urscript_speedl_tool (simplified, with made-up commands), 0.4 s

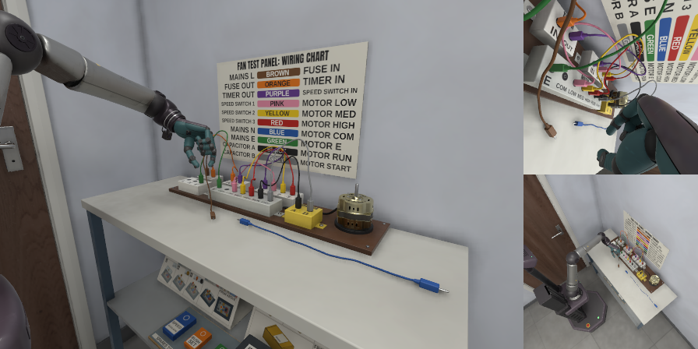R -162 152 713, 25 72 -65, 94 0 35, 11, tips 15 28 124, 15 66 125, 6 43 74, -10 40 66, -22 39 60. Base. Camera 302, 0 25 97, 100 0 0

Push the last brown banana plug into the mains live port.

speedl(in_tool([0.122, 0.017, 0.169, 0.06, 0.00, 0.06]), a=5)
rq_move(223)
set_thumb([0.000, 0.000, 0.000])
set_index([0.000, 0.000, 0.000])
set_middle([0.000, 0.000, 0.000])
set_ring([0.000, 0.000, 0.000])
set_little([0.000, 0.000, 0.000])
set_base([0.000, 0.000, 0.000])
